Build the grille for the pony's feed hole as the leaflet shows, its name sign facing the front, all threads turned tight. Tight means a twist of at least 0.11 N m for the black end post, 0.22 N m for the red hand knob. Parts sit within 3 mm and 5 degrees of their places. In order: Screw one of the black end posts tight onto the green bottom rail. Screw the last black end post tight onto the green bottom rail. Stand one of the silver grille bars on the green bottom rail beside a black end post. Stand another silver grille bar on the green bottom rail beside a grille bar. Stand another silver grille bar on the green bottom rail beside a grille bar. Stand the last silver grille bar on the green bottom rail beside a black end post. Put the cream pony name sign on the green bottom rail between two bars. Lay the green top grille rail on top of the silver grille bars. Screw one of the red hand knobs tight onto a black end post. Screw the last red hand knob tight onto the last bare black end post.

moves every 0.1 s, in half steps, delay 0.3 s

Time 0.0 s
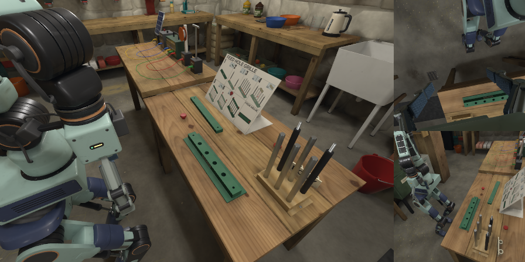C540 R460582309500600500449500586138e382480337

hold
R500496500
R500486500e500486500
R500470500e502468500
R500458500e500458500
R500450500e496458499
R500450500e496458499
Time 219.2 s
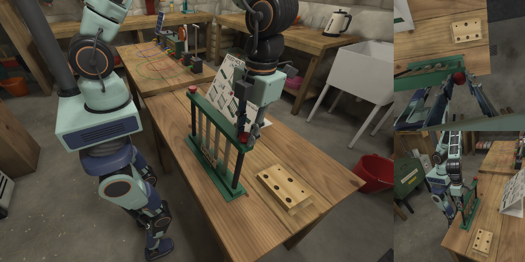C540 R535581346501600500538500407034e481467400

R500496498500606500500
R500496498500598500500
R500496498500564500500
hold
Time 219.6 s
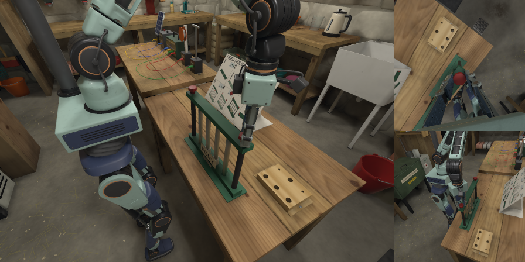C540 R535581345500600500460500408034e485473408

hold
hold
R500496500500500500514
hold
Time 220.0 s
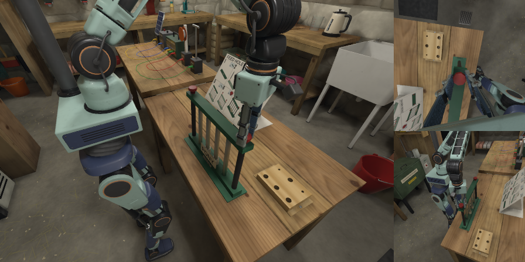C540 R535581345500600499436500423034e487476410

hold
hold
R500502500502476500500
R500500500502434500500
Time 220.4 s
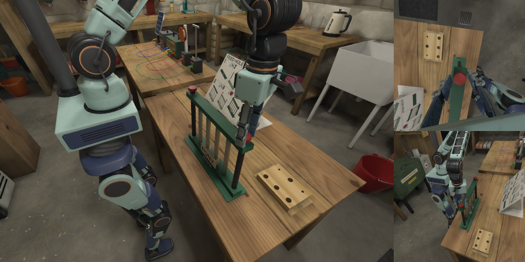C540 R535580345500600499436500423048e487476410

R500500500500404500500
R498500500500396500500
R498500500500396500500
R500500500500394500500
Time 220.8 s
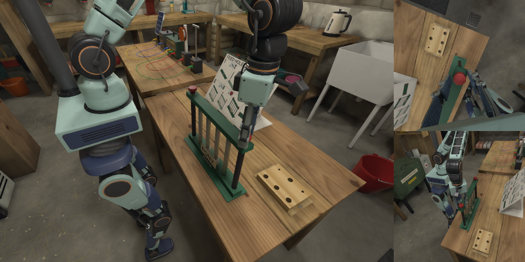C540 R535580345500600500474500404048e484472406

R500500500500396500500
R500500500500396500500e486482472
R500500500500396500500
R500500500500394500500
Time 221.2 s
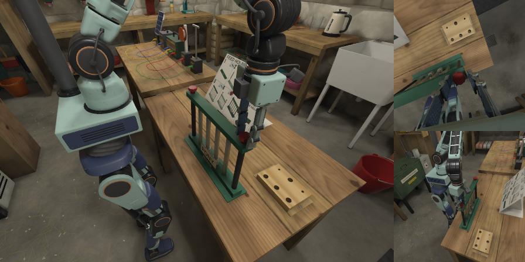C540 R535580345500600500550500413048e480466398

R500500500500396500500
R500500500500398500500
R500500502502396500500
R500498500502394500500
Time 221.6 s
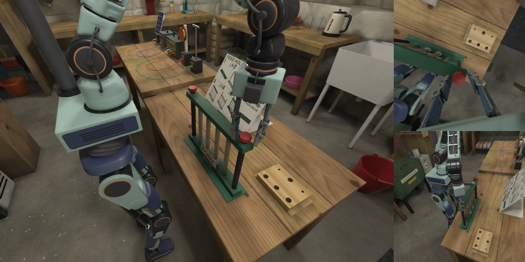C540 R535580345500600500597499474048e477463391

R500500498500396500500
R500500500500394500500
R500500502500394500500
R500500500500394500500
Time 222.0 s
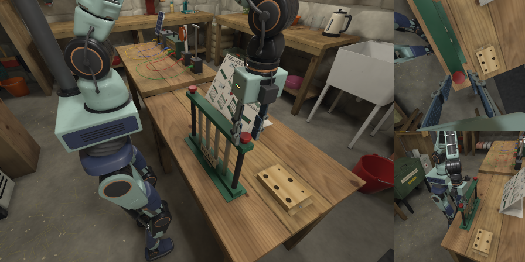C540 R535580345500600500587500550048e474460385

R500500500500396500500
R500500500500398500500
R500500500500394500500
R500500500500396500500
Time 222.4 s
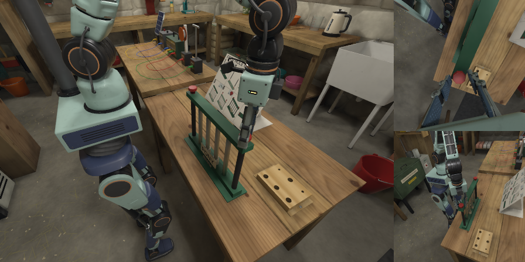C540 R535580345500600500526500597048e472459380

R500500500500394500500
R500500500500396500500
R500500500500398502500
R500500500500394502500
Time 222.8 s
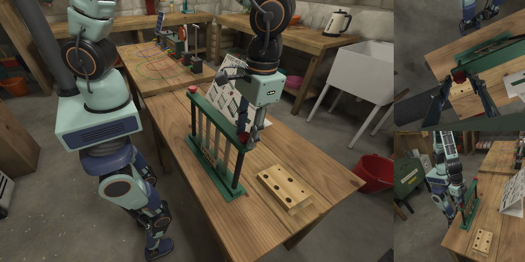C540 R535580345501600500441500581048e470458375

R500500500500394500500
R498500500502396500500
R498500500502396500500
R500500500500394500500
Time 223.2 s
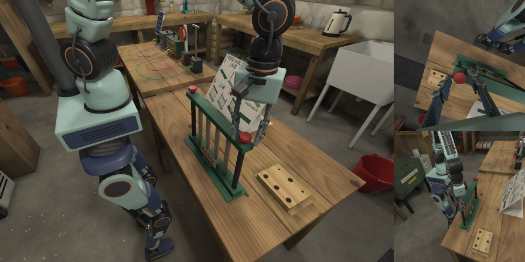C540 R535580345500600500403500525048e469458371

R500500500500396500500
R500500500500394500500
R500500500500410500500
R500500500500434500500
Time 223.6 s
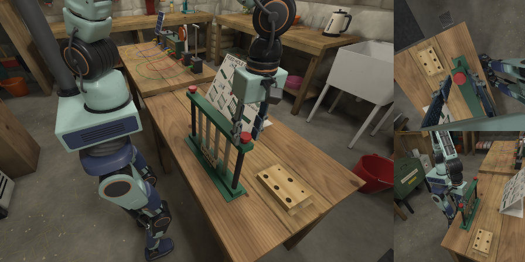C540 R535580345500600500414500449048e468458367

R500500500500462500460
R500500500500484500460
R500500500500498500460
R500500500500502500460
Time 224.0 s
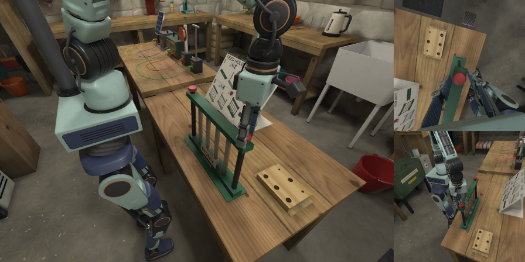C540 R535580345500600499450500413048e467458364

hold
hold
R500500500500524500500
R500500500500568500500
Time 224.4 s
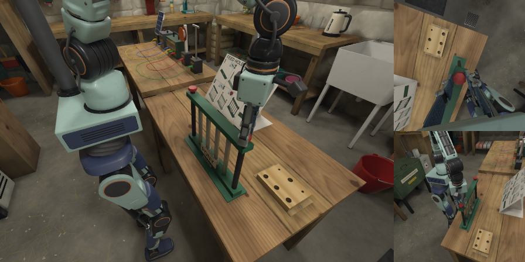C540 R535580345500600499451499413034e467458364

R500500500500600500500e507500523
R500500500500610498500
R500500500500610498500
R502500500500610498500
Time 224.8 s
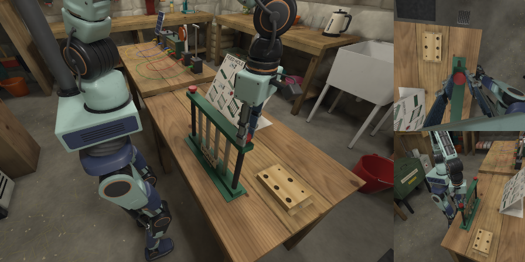C540 R535580345500600500419500441034e468458367

R502500500500610498500
R502500500500612498500
R502500500500610498500
R504500501498610500500
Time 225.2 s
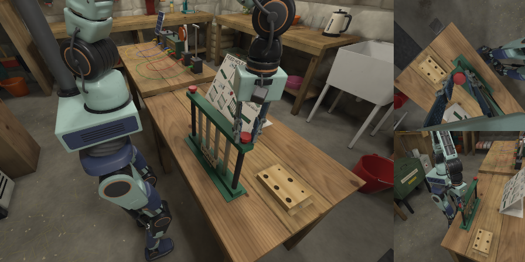C540 R535580345500600500404500529034e469458371

R504500501498608500500
R504500501498608498500
R504500499498610498500
R504500499498608498500
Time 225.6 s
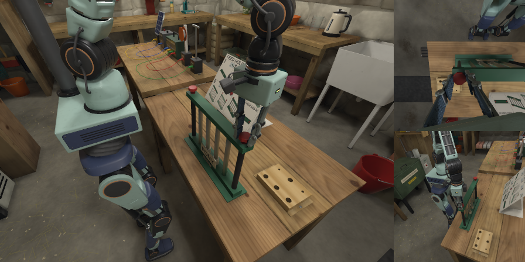C540 R534580345499600500447499585034e471459375

R504500499498608500500
R504498499498610500500
R504498497498612500500e512506532
R504498497498610500500
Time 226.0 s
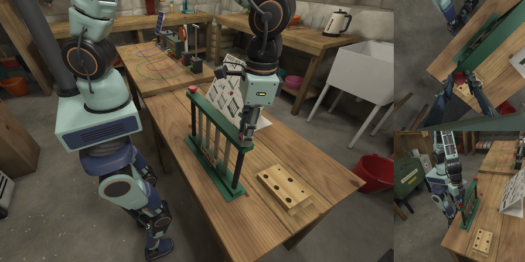C540 R534580346500600501526499597034e472459379

R504498497498610500500
R504498497498608500500
R505498495498610500500
R503498494498610502500
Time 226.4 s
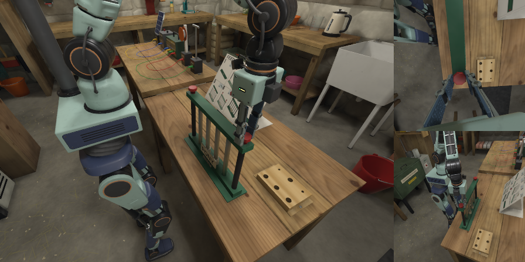C540 R535580346500600501589499546034e474461385

R503498494498610502500
R503498494498612502500
R503498496500610502500
R501498496500610502500
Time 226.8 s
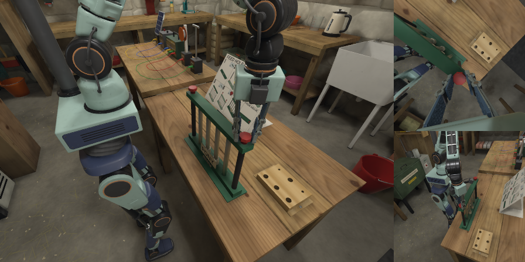C540 R535580346501600501594499467034e477463391

R501498496500610502500
R501496496500612502500
R501496496500612500500
R500496498500610500500e525532542
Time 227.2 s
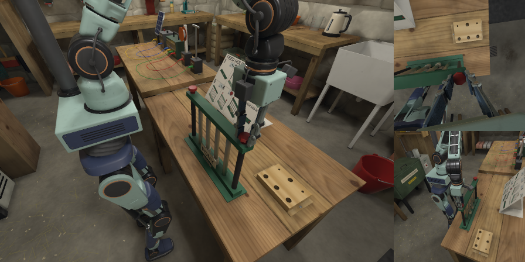C540 R535581346501600500540500408034e480466399

R500496498500594500500
R500496498500562500500
R500496498500536500500
R500496500500522500500
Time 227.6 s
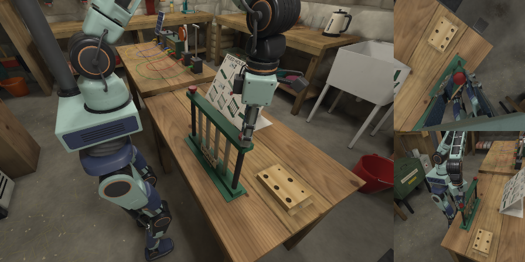C540 R535581345500600500464500407034e485473408

R500496500500514500500
R500496500500510498500
R500496500500508498500
hold
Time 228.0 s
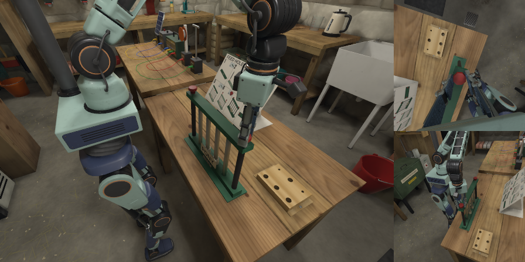C540 R535581345500600500448500414034e486474409

hold
R500496500500504500518
hold
hold
hold
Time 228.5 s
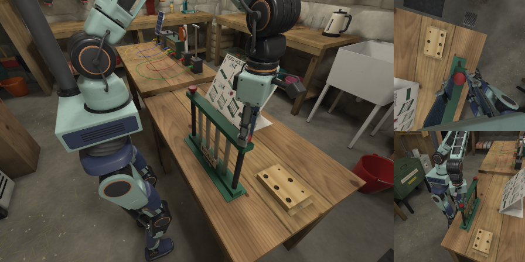C540 R535581345500600499447500415034e486474409

hold
hold
R500490500
R500470500
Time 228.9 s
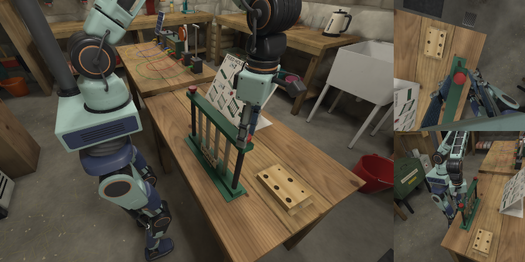C540 R535580345500600499445500416052e486474409

R500446500502500500518
R498428500
R500424500500500500500
R500430502
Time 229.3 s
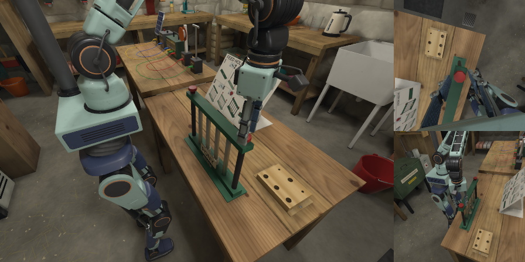C540 R535574345500600500445500416055e484472409

R500450502
R500472498
R500490498
R500496500
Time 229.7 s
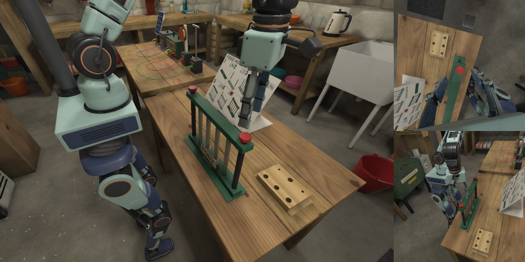C540 R535559345501600500445500416070e478468409

hold
hold
hold
hold
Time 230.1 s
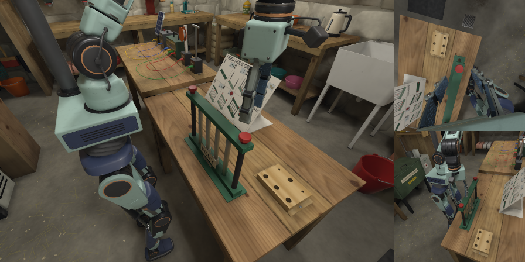C540 R535558345500600500445500416070e477467409

hold
hold
hold
hold
